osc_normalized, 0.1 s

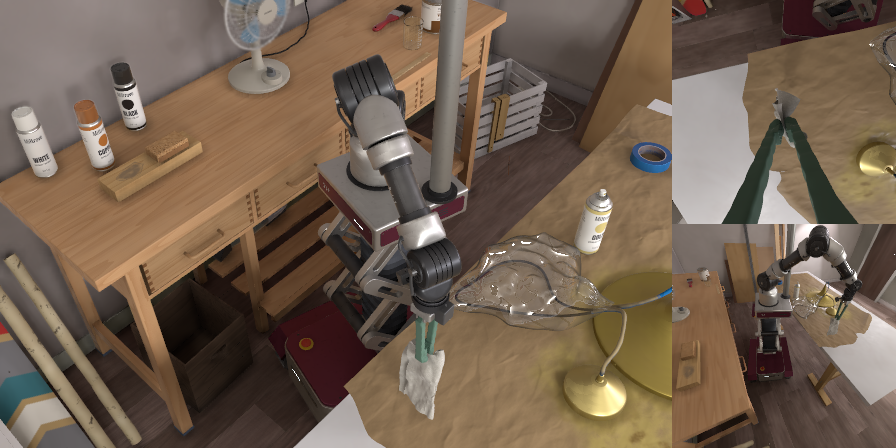R 259 521 965, 1 0 -100, -96 -29 -1, 2. Camera 789 1157 2111, -34 -64 -69, -87 50 -3

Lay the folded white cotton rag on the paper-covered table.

[-0.009, 0.023, -0.002, 0.000, 0.000, 0.000, 0.99]
